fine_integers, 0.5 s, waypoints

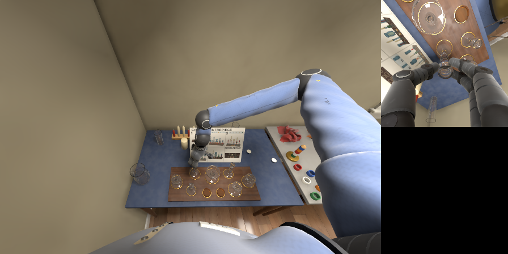R 531 -47 225, 4 9 -100, -80 60 2, 21, tips 0 -23 175, 15 20 178, -15 22 178. Base. Camera 137 -6 980, 68 0 -74, -1 -100 0
53131,-4677,22485,-13758,27440,928,2140,0,-2326,17543,1517,1962,17755,-1517,2165,17776,0,0,0

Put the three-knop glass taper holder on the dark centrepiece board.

52420,-5468,21607,-13742,27409,1060,659,0,-102,16609,1517,247,17033,-1517,347,17124,-2,-2,4
